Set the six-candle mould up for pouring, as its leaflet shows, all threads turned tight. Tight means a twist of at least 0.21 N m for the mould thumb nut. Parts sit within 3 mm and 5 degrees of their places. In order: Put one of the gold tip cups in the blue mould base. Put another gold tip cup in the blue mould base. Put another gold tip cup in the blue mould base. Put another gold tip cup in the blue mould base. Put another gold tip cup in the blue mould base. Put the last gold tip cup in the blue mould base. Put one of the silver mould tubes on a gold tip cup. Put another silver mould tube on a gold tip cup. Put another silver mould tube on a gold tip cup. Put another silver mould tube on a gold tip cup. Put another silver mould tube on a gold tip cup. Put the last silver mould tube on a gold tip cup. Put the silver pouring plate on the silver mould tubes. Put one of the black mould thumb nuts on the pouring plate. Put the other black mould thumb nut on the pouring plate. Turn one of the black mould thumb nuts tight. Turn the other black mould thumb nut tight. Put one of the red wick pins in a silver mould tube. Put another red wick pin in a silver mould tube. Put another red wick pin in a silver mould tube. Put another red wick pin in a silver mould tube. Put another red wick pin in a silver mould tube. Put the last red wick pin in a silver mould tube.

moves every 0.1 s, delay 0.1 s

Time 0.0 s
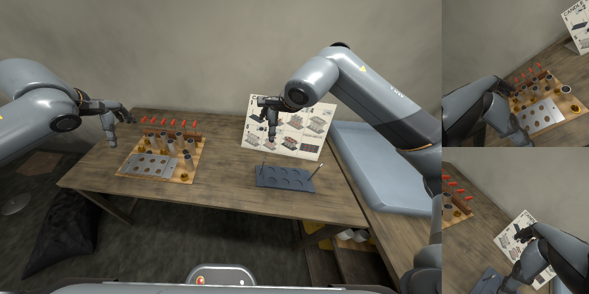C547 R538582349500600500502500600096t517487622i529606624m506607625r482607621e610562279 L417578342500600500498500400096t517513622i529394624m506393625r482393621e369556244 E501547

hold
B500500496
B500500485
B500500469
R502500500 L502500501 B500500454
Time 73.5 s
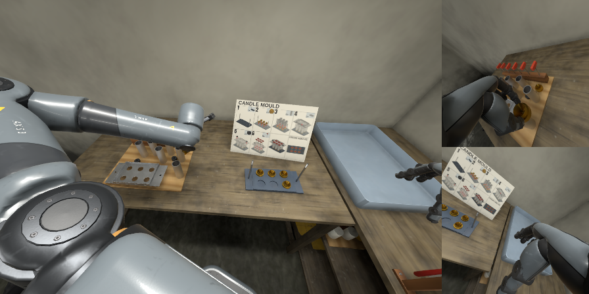C544 R622588294500600500532500595096t517487622i529606623m506607625r482607621e616554181 L461609362500600500575500434014t515476623i525435625m506456566r487458559e399534309 E527545

L549502478500517500500t505479494i498521492r500499498
L549504479499518499500
L550505482499518499500
L551505484500518499500
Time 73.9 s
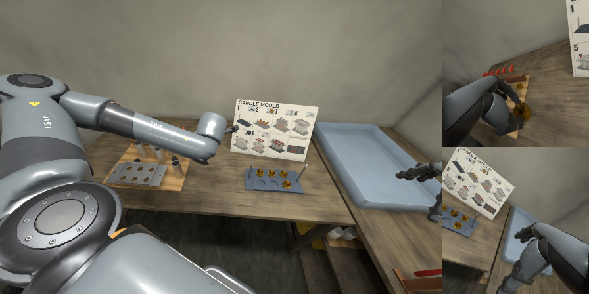C545 R622588294500600500532500595096t517487622i529606623m506607625r482607621e616554181 L482610352500600500555500416014t515475623i525435625m506455564r486457557e408537318 E527545

L551505486500518500500e533508523
L551505489500518500500e535506521
L552504491500518499500e537508518
L552504493500518499500e537508515
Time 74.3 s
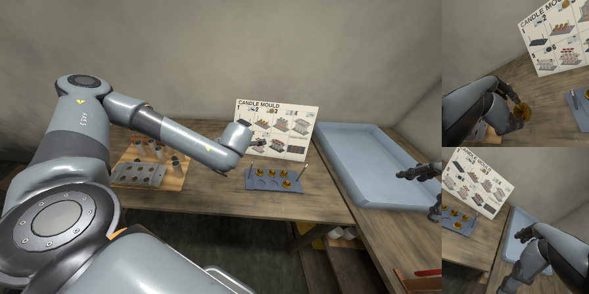C545 R622588294500600500532500595096t517487622i529606623m506607625r482607621e616554181 L505612347499600500530500405014t515475623i525435625m506455564r486457557e423541328 E527545

L553504496500518499500e537508513
L553504499500517499500e538508510
L553506500500516499500e538506508
L552509501500516499500
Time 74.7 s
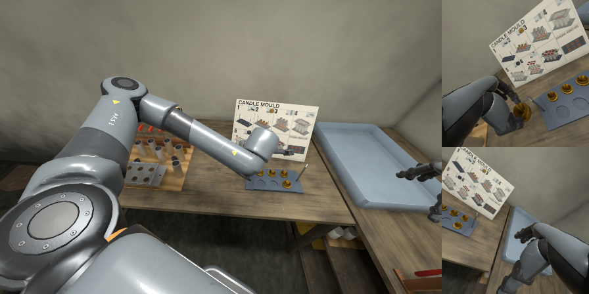C545 R622587294500600500532500595096t517487622i529606623m506607625r482607621e616554181 L529614345499600500504500400014t515475623i525435625m506455564r486457557e440544334 E527545

L550514502500515499500
L547521502500514499500
L542529502500513499500
L534538501500512499500e527520497
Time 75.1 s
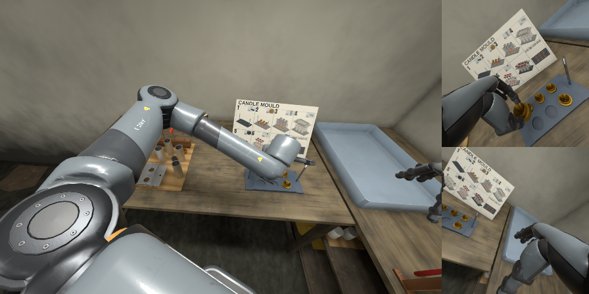C545 R622588294500600500532500595096t517487622i529606623m506607625r482607621e616554181 L551622345499600500481499402014t515475623i525435625m506455564r486457557e457550335 E527545

L524543501500510498500e521522496
L514544501500508498500e513523496
L506538501500505499500t506479494m500500499e508521496
L501528501e503516497
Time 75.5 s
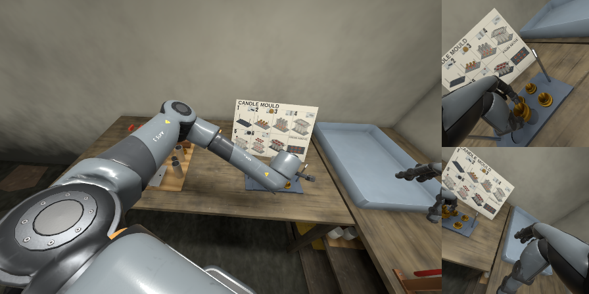C545 R622588294500600500532500595096t517487622i529606623m506607625r482607621e616554181 L560641345499600500468499405014t515475623i525435625m506455564r486457557e467559334 E527545

L500517501e501510498
Le500505499
L499500501
hold
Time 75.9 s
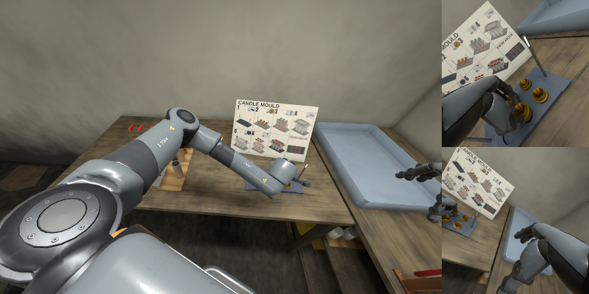C545 R622588294500600500532500595096t517487622i529606623m506607625r482607621e616554181 L561647345499600500467499406014t517476623i525435625m506455564r486457557e469564332 E527545

hold
hold
L498504501502500498500
L496509502503500497500
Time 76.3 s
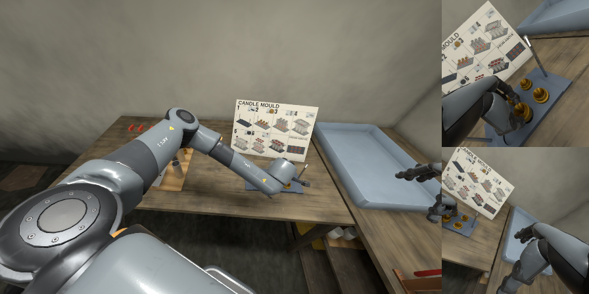C545 R622588294500600500532500595096t517487622i529606623m506607625r482607621e616554181 L561647346500600500467500406014t517476623i525435625m506455564r486457557e468564333 E527545

L497509501502500498500
L499507501
L500505500
L500505500
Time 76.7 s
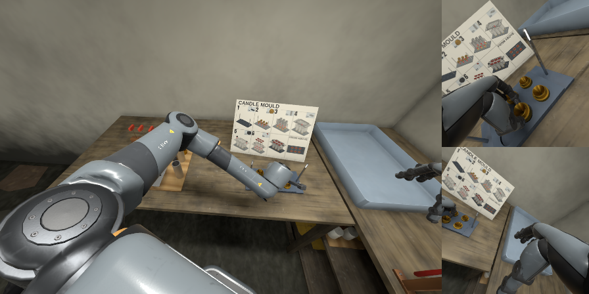C545 R622588294500600500532500595096t517487622i529606623m506607625r482607621e616554181 L560651346503600503467504406014t517476623i525435625m506455564r486457557e467567332 E527545

L499505500
hold
hold
hold
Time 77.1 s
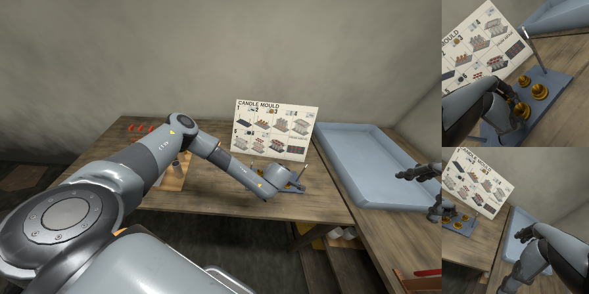C545 R622588294500600500532500595096t517487622i529606623m506607625r482607621e616554181 L560652346502600503467503406014t517476623i525435625m506455564r486457557e468568332 E527545

hold
Lt502489498i499511497
Lt501500500i500501500
Lt500501500i500499500
Lt500501500i500499500
L500502500t500502500i500498500
Lt500502500i500498500
L500501500t500508500i501490500m500501504r500501504
